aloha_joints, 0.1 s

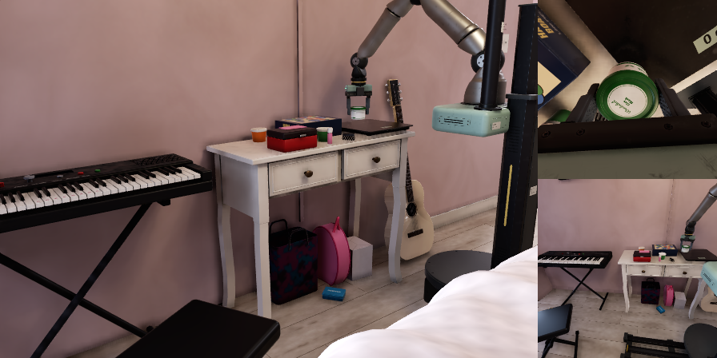R joints -18 40 2 102 -2 38 54, 533 176 864, 0 0 -100, -55 -84 0, 71. Torso joints 532. Base. Camera -1004 1714 1132, 80 -54 -26, -57 -82 -3
[-0.322, 0.699, 0.029, 1.785, -0.033, 0.658, 0.947, 0.64, 0.532, 0.000, 0.000, 0.000]

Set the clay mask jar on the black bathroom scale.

[-0.179, 0.694, 0.091, 1.764, -0.094, 0.687, 0.664, 0.44, 0.532, 0.000, 0.000, 0.000]
